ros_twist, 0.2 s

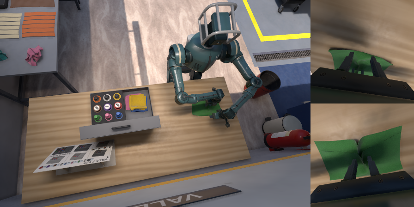R 381 64 37, 9 0 -100, 4 100 0, 31. L 493 64 74, -16 -1 -99, -3 -100 1, 50. Base. Camera 678 -597 1287, -29 16 -94, 20 98 10

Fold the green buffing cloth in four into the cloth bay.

right_twist: {linear: {x: -0.078, y: 0.000, z: 0.066}, angular: {x: 0.00, y: -0.24, z: 0.00}}
right_gripper: {position: 0.046}
left_twist: {linear: {x: 0.000, y: 0.000, z: 0.000}, angular: {x: 0.00, y: 0.00, z: 0.00}}
left_gripper: {position: 0.050}
cmd_vel: {linear: {x: 0.000, y: 0.000}, angular: {z: 0.00}}
